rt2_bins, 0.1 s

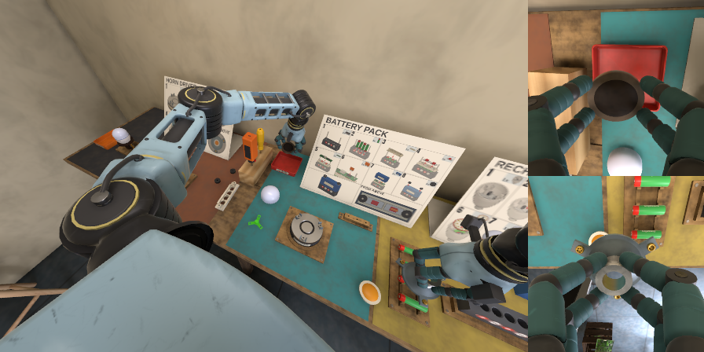R 394 -163 197, 0 0 -100, 26 -96 0, 10, tips 18 -16 129, 19 11 130, -19 10 130, -19 -13 130. L 608 351 120, 15 21 -97, 27 -95 -17, 44, tips 19 30 131, 19 -30 131, -19 -30 131, -19 30 131. Base. Head 41 50. Camera 112 51 615, 48 42 -77, 66 -75 0

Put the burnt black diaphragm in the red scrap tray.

0 128 128 128 128 128 128 255 128 128 128 128 128 128 128 128 128 128 128 128 129 128 124 128 128 128 188 128 128 128 128 128 128 128 128 128 128 128 128 128 128 128 128 128
